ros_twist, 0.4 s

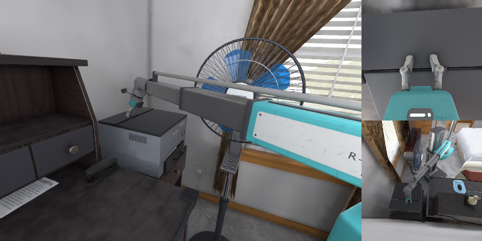R 335 -992 149, 29 -30 -91, -70 -71 0, 35. Camera 467 -45 437, -41 -86 -31, -91 41 7

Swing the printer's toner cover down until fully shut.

twist: {linear: {x: 0.001, y: -0.002, z: -0.005}, angular: {x: 0.04, y: 0.04, z: -0.01}}
gripper: {position: 0.033}
